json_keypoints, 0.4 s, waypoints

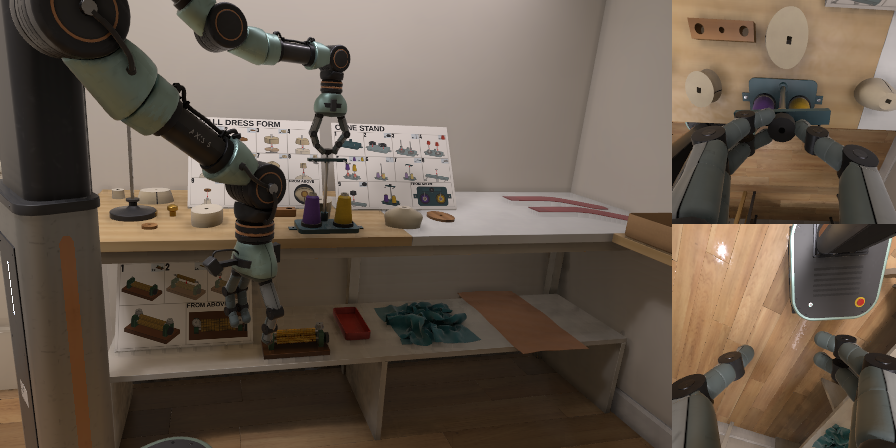R 113 -246 766, 0 0 -100, 0 100 0, 59, tips 0 -39 145, 12 38 146, -12 38 146. L 624 151 979, -1 -1 -100, 86 -50 0, 18, tips 0 18 145, 12 -17 146, -12 -18 146. Base. Camera -308 -862 1151, 67 69 -27, 73 -68 6
{"right": {"points": [113.6, -246.6, 886.4, 113.4, -286.1, 766.3, 113.4, -206.8, 766.4], "thumb": [0.0, -38.9, 145.4], "index": [11.5, 37.6, 146.4], "middle": [-11.5, 37.6, 146.4]}, "left": {"points": [625.0, 151.9, 1099.2, 640.6, 140.9, 979.2, 607.6, 160.1, 979.2], "thumb": [0.0, 17.9, 145.1], "index": [11.5, -16.8, 146.1], "middle": [-11.5, -18.0, 146.2]}, "base": [0.0, 0.0, 0.000]}

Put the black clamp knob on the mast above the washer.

{"right": {"points": [113.5, -246.5, 886.4, 113.4, -286.4, 766.4, 113.4, -206.6, 766.4], "thumb": [0.0, -39.2, 145.5], "index": [11.5, 37.9, 146.4], "middle": [-11.5, 37.9, 146.4]}, "left": {"points": [625.0, 152.2, 1093.1, 634.3, 144.9, 973.1, 614.1, 156.7, 973.1], "thumb": [0.0, 6.3, 140.4], "index": [11.5, -9.0, 143.3], "middle": [-11.5, -8.0, 142.5]}}
